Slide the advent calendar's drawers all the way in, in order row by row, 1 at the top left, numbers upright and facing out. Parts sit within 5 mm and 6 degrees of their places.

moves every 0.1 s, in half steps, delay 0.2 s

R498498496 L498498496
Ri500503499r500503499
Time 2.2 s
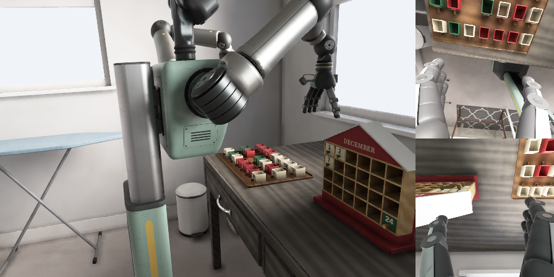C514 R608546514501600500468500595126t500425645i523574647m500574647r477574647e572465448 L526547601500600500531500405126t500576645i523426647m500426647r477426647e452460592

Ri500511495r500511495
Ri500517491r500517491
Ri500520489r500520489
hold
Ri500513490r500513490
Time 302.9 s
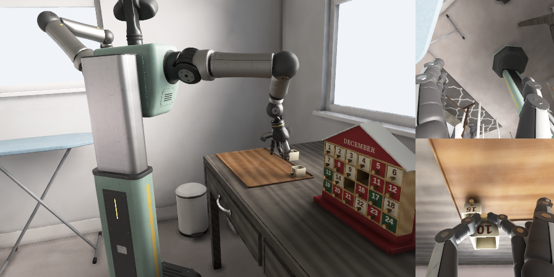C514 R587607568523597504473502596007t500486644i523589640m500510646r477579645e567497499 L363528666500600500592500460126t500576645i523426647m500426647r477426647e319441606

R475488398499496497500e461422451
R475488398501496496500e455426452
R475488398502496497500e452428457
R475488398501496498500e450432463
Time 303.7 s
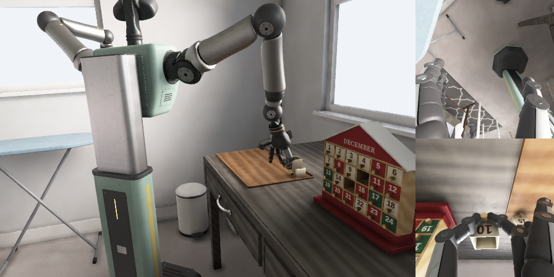C514 R577602523527596507468502595007t500486644i523589640m500510646r477578645e547465481 L362528666500600500592500460126t500576645i523426647m500426647r477426647e320441606

R506488395502494497500
R513486395502494497500
R521486395501496496500e468486480
R523488399501496496500e473496479
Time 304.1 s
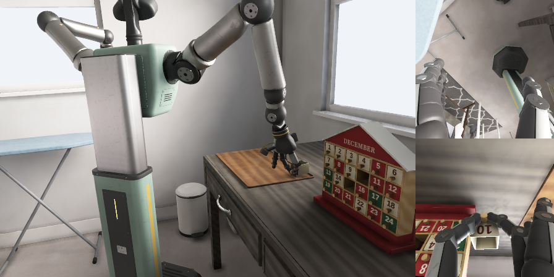C514 R578600500529595509464502593007t500486644i523589640m500510646r477578645e539458477 L362528666500600500592500460126t500576645i523426647m500426647r477426647e320441606

R524488398501496496500
R524486398501496496500
R526486399502496497500
R526486399502496497500
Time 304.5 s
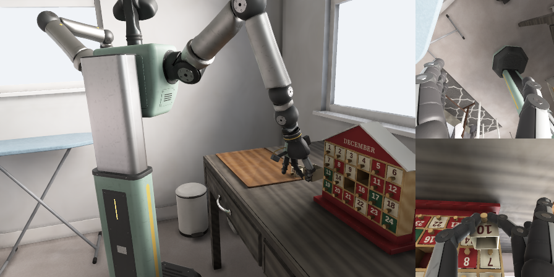C514 R583597481532594510462503592007t500486644i523589640m500510646r477578645e535458474 L362528666500600500592500460126t500576645i523426647m500426647r477426647e320441606

R526488402502498494500
R528490413501498496500
R530490428501496496500
R534492458
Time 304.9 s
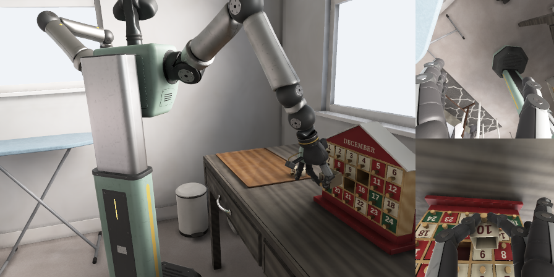C514 R590595456535593513459502591007t500486644i523589640m500510646r477578645e532462469 L363528666500600500592500460126t500576645i523426647m500426647r477426647e320441606

R535496485
R522498500
hold
hold
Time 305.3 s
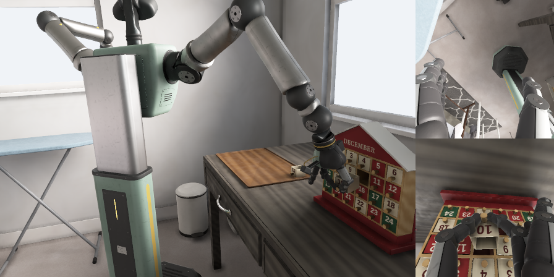C514 R597594449536592514457503590007t500486644i523589640m500510646r477578645e533466468 L363528666500600500592500460126t500576645i523426647m500426647r477426647e320441606

hold
R498498499
hold
R506496502
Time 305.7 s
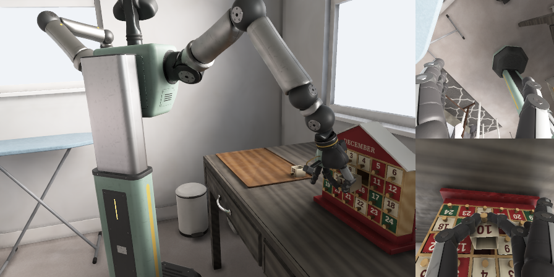C514 R597594449536592514458503591007t500486644i523589640m500510646r477578645e533466468 L362528666500600500592500460126t500576645i523426647m500426647r477426647e320441606

R515490506501502498500
R522490507501502496500
R518494505
R513502502
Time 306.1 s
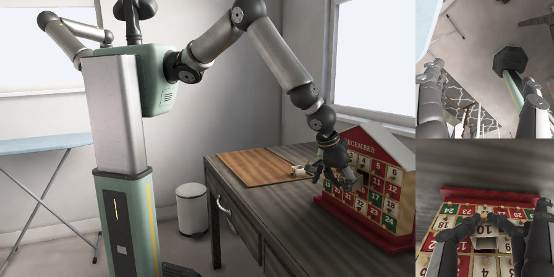C514 R600593449537592514458503591007t500486644i523589640m500510646r477578645e534466468 L363528666500600500592500460126t500576645i523426647m500426647r477426647e320441606

R509508494
R506506492500502500500
R506500499501502503500
R507494507498506506500
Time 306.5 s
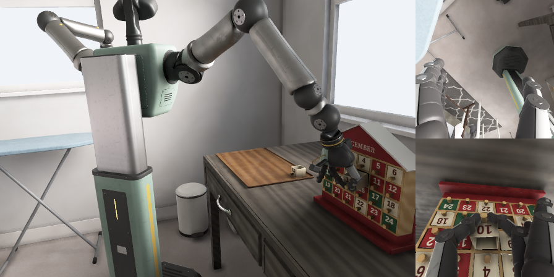C514 R603594449538592514459503591007t500486644i523589640m500510646r477578645e535468468 L363528666500600500592500460126t500576645i523426647m500426647r477426647e320441606

R510490514495514511500
R510486517494518515500
R513484516493516517500
R513488513495512514500
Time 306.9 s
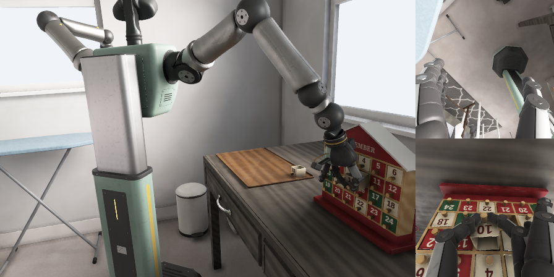C514 R605592451533594509465503594007t500486644i523589640m500510646r477578645e539465472 L362528666500600500592500460126t500576645i523426647m500426647r477426647e320441606

R505494506498506506500
hold
hold
R496498499
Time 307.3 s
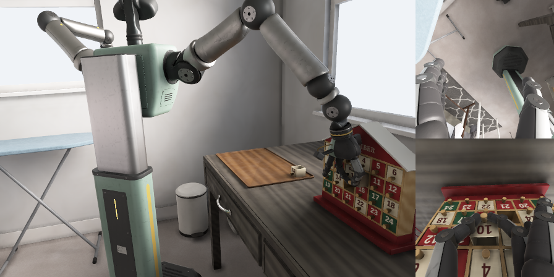C514 R607591453525597505472503596007t500486644i523589640m500510646r477578645e541464475 L363528666500600500592500460126t500576645i523426647m500426647r477426647e320441606

R500498500503498495500t500505498m500492497
R506498502507492486500t500501500m500499500
R511500502510488478500t500499500m500501500
R512500503510488475500t500499500
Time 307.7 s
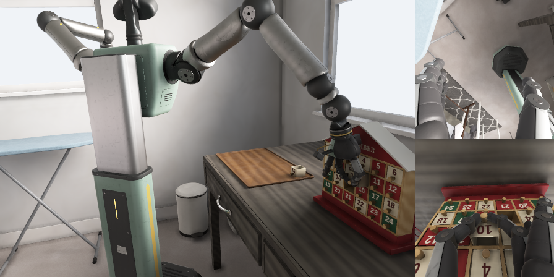C514 R607591453527596506471502596007t500486644i523589640m500511646r477578645e541464475 L363528666500600500592500460126t500576645i523426647m500426647r477426647e320441606

R512500503511488474500m500500499
R512498503514486473500t500499500m500501500
R511500502514484473500t500496500m500504500
R508500503513486475500t500495500
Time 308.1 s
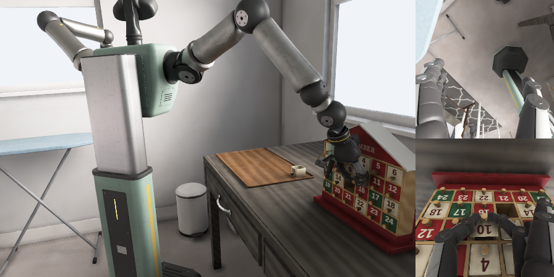C514 R611591454544588518462501592011t500484645i523589640m500512647r477578645e534470466 L363528666500600500592500460126t500576645i523426647m500426647r477426647e320441606

R504500501509490480500t500496500i500502499r500503499
Rt500499500i500507495m500503500r500513493
Ri500509493r500514492
Rr500515490
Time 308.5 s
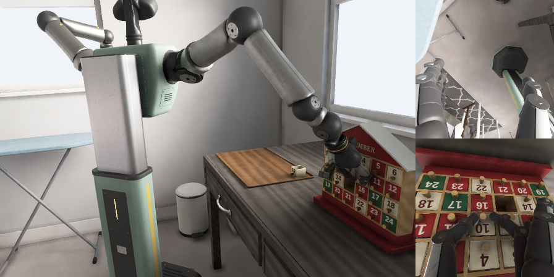C514 R613591455556578529454500589018t500480645i523589640m500516647r477580645e529476460 L362528666500600500592500460126t500576645i523426647m500426647r477426647e320441606

Ri500508494r500511492
R485498497t500497500i500507494m500503500r500510493
R461498493t500495500i500507494m500505500r500507494
R443500505499502502500r500505496
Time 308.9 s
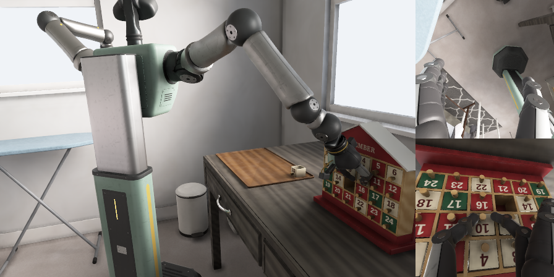C514 R612591455556578529454500589019t500480645i523597634m500518647r477596634e528476460 L363528666500600500592500460126t500576645i523426647m500426647r477426647e320441606

R436506536498502503500t500497500
R445510566495504507500
R460512587495506511500
R468516597494506513500
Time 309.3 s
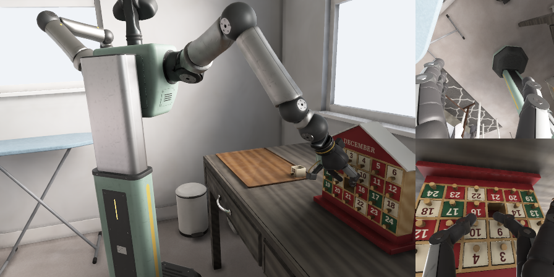C514 R601592459555579527455501589028t500476645i523602630m500522647r477602629e525469461 L362528666500600501592500460126t500576645i523426647m500426647r477426647e320441606

R471516596495506511500
R472516595495504511500
R470514593495504511500
R470514593495506511500
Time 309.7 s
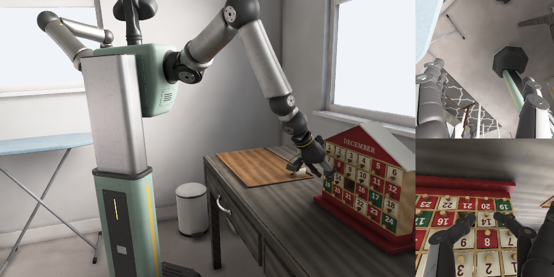C514 R593595480549585521459501591029t500476645i523602630m500523647r477602629e531463467 L363528666500600500592500460126t500576645i523426647m500426647r477426647e320441606

R472514597497506512500
R477514598497506512500
R481514599495506511500
R488514596495506511500
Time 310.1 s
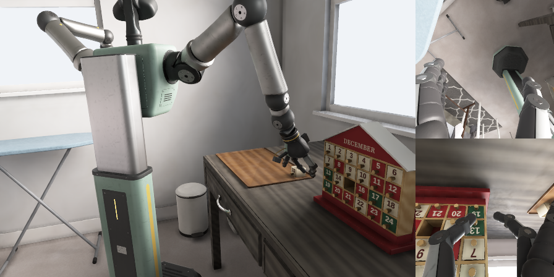C514 R587599501542589516463501593029t500476645i523602630m500523647r477602629e538463473 L362528666500600500592500460126t500576645i523426647m500426647r477426647e320441606

R495514599497506512500
R503514599498506511500e550546527
R510514599496504509500
R517512596496504509500
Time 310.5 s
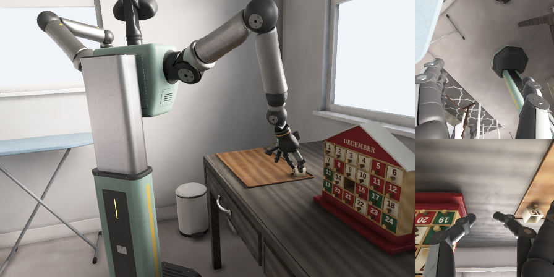C514 R585602519536593511467501594029t500476645i523602630m500523647r477602629e546467478 L362528666500600500592500460126t500576645i523426647m500426647r477426647e320441606

R519512596496506509500
R521512597498506511500
R521512597497506512500
R520516591496506509500
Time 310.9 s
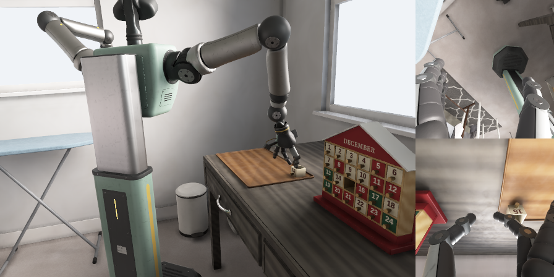C514 R588605544528596507470502595029t500476645i523602630m500523647r477602629e560484488 L363528666500600500592500460126t500576645i523426647m500426647r477426647e320441606

R518522580496504509500
R511530558498502506500
R506536531499502502500
R502530508
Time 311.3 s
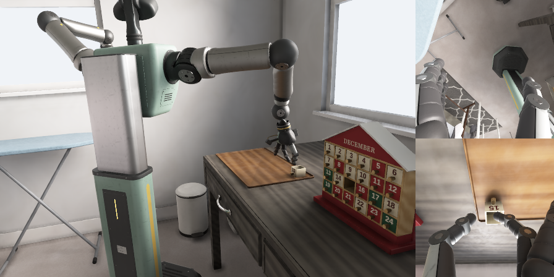C514 R593610563521598504473502596029t500476645i523602630m500523647r477602629e567499501 L363528666500600500592500460126t500576645i523426647m500426647r477426647e319441606

R498514499
hold
R498498499
hold
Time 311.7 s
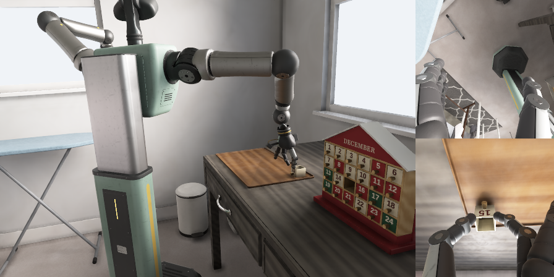C514 R593615565521598503474502597029t500476645i523602630m500523647r477602629e568502503 L363528666500600500592500460126t500576645i523426647m500426647r477426647e319441606

R501514498t500504500m500496500
R504542498502500501500t500505500m500494500
R504554498t500505500
R504546498t500505500m500494500
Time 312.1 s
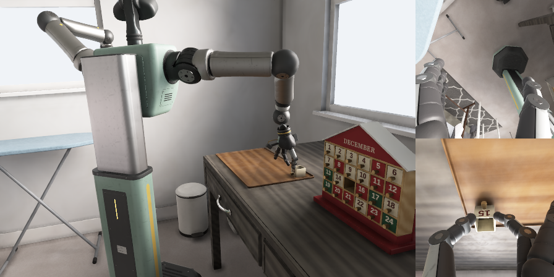C514 R594618565521598503474502597026t500477645i523602630m500521647r477602629e569504504 L362528666500600500592500460126t500576645i523426647m500426647r477426647e319441606

R503528499t500505500m500494500
Rt500505500m500494500
Rt500505500m500495500
Rt500505500m500495500
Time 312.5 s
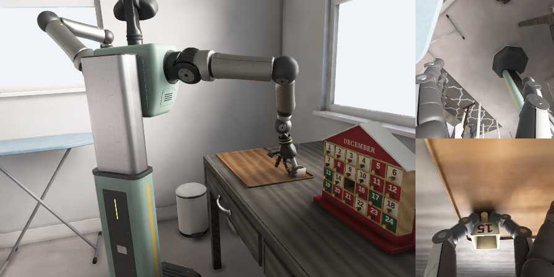C514 R595626566520598504474501597014t500483645i523602630m500514647r477602629e569508506 L363528666500600500592500460126t500576645i523426647m500426647r477426647e319441606

Rt500501500m500498500
Rt500508497i500499501m500486494r500499501
Rt500516492i500496503m500474486r500496504
Rt500522488i500493506m500467479r500494505
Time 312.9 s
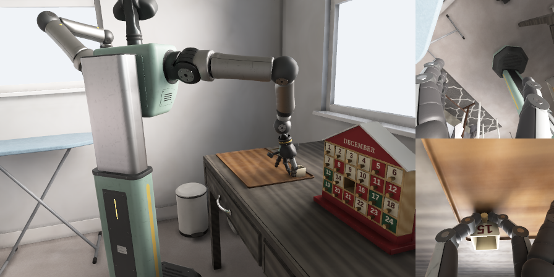C514 R595626566520598504474501597009t500485645i523602630m500512647r477602629e569508506 L362528666500600500592500460126t500576645i523426647m500426647r477426647e319441606

R498494499m500468481r500493506
R498484499t500516493i500494505m500475487r500494505
R500482500t500510496i500494505m500483493r500494505
Rt500509496i500493505m500484493r500493505
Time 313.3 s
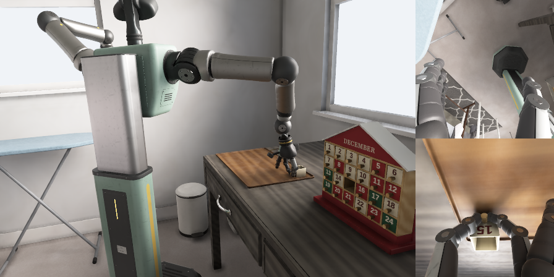C514 R595626565520598504474502597005t500487644i523597634m500510646r477597634e569507506 L363528666500600500592500460126t500576645i523426647m500426647r477426647e319441606

R498496499
hold
Rt500510496i500498502r500497502
R498486499
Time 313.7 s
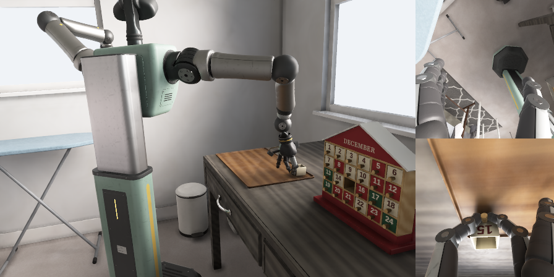C514 R595624566520598504474502597007t500486644i523589640m500511647r477590640e569507506 L363528666500600500592500460126t500576645i523426647m500426647r477426647e319441606

R498464499
R495442489
R489430473
R481438450501498498500
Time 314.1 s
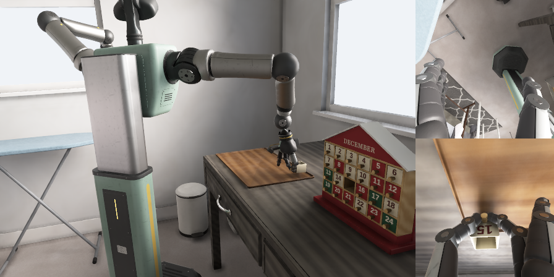C514 R595617565520598504474502597007t500486644i523587642m500511647r477587641e568503503 L363528666500600500592500460126t500576645i523426647m500426647r477426647e319441606

R468458423501496496500e469432440
R461480405501496496500t500511496i500502498m500482492
R460490400502496494500t500510496m500484492
R460494395502494494500m500484493
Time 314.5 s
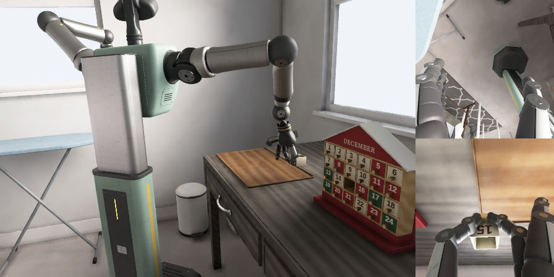C514 R589608550523597505472502596007t500486644i523586642m500511647r477587641e562488491 L363528666500600500592500460126t500576645i523426647m500426647r477426647e319441606

R461496398502494497500
R462496396502496497500
R467496395501496496500
R479496393501494496500e457458471
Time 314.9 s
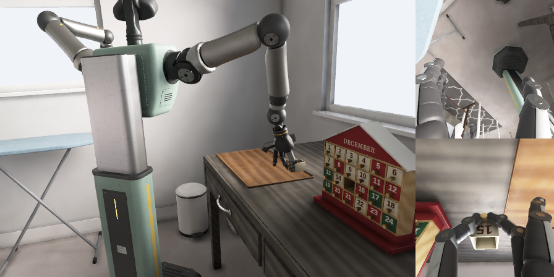C514 R582607530526596507469501595007t500486645i523584643m500510646r477587641e555477484 L363528666500600500592500460126t500576645i523426647m500426647r477426647e320441606

R490496391503494495500
R500494391503494495500
R510494390502494494500
R516496395502494494500
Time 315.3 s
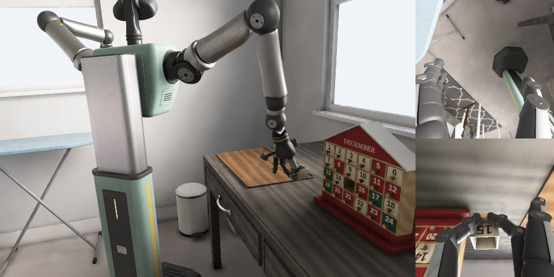C514 R578606504529595509465502594007t500486645i523583643m500510646r477587641e544465477 L362528666500600500592500460126t500576645i523426647m500426647r477426647e320441606

R522496394502494494500e479500481
R526494394502494494500
R526494394502494494500
R524496400503496495500
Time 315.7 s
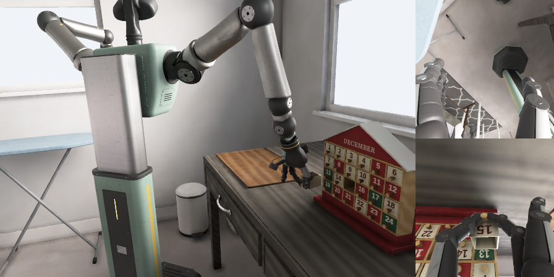C514 R583606481533594512461502592007t500486645i523583643m500510646r477587641e540465473 L363528666500600500592500460126t500576645i523426647m500426647r477426647e320441606

R528496413503496495500
R533496438501496496500
R536498469
R530498491
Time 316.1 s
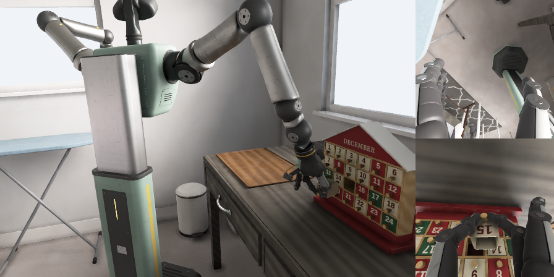C514 R590605463536592515458501591007t500486645i523583643m500510646r477587641e539469470 L362528666500600500592500460126t500576645i523426647m500426647r477426647e320441606

R514498500
hold
hold
hold
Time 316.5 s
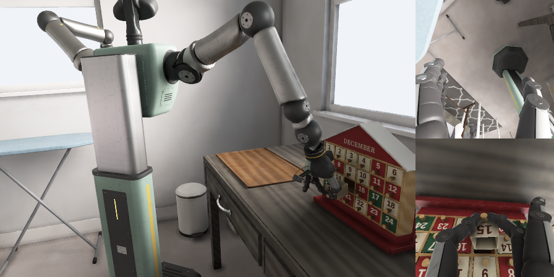C514 R594605462536592515458502591007t500486645i523583643m500510646r477587641e540470471 L363528666500600500592500460126t500576645i523426647m500426647r477426647e320441606

hold
R512494503499500497500
R525492510499502497500
R523494509
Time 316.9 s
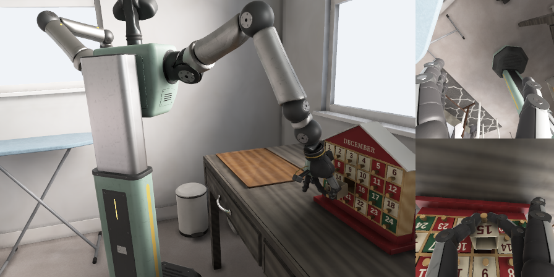C514 R595605462537592515458502591007t500486645i523583643m500510646r477587641e540470471 L362528666500600500592500460126t500576645i523426647m500426647r477426647e320441606

R517500504
R509504497
R507508493
R506504495499500502500
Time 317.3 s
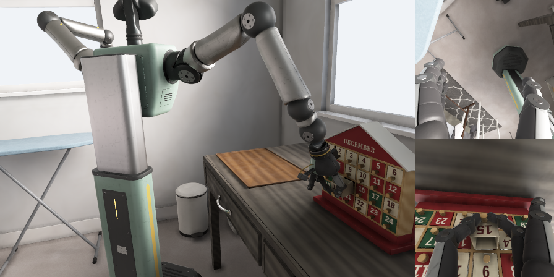C514 R599605463537592514458503591007t500486645i523583643m500510646r477587641e541471471 L363528666500600500592500460126t500576645i523426647m500426647r477426647e320441606

R506498502498502503500
R508492510495510507500
R510488517494516513500
R514484519494518515500
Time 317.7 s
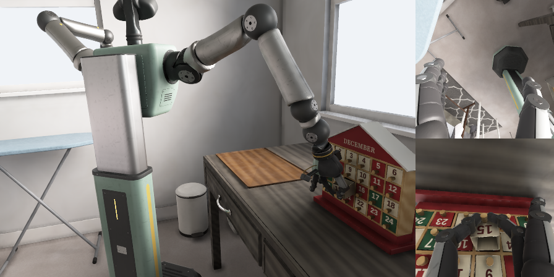C514 R601605463535593512461503592007t500486645i523583643m500510646r477587641e543471473 L363528666500600500592500460126t500576645i523426647m500426647r477426647e320441606

R513486516496516517500
R507490507498510511500
hold
R498498499
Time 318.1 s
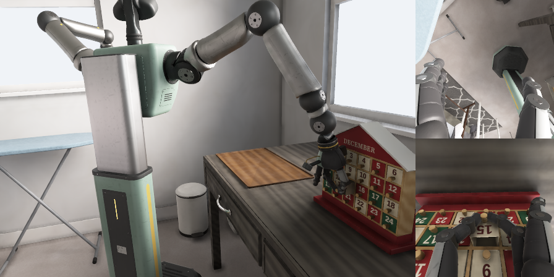C514 R604602466525597505471503596007t500486645i523583643m500510646r477587641e546468477 L363528666500600500592500460126t500576645i523426647m500426647r477426647e320441606

hold
R500498500501498498500t500508497i500504497m500488495
R503498502504494491500t500503499i500502499m500496498
R508500503508492481500t500499500i500501500m500501500
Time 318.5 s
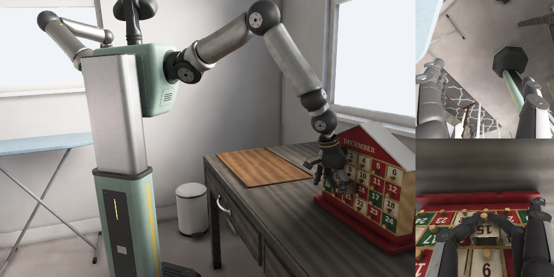C514 R604602466526596506471502596007t500486645i523583643m500510646r477587641e546468477 L363528666500600500592500460126t500576645i523426647m500426647r477426647e320441606

R511500502511490476500
R512498503513486475500t500499500
R512498503511486474500t500499500m500500499
R512500503512486472500t500497500i500503498m500504500r500503498
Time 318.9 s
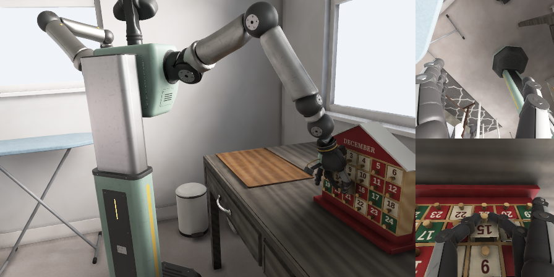C514 R606603467538592513465501594010t500485645i523584643m500512647r477587641e543470474 L363528666500600500592500460126t500576645i523426647m500426647r477426647e320441606

R511502502512486472500t500495500m500506500
R506502502511488476500t500495500m500505500
R502500501506494487500t500497500i500508495r500506495
Rt500499500i500511493r500508494
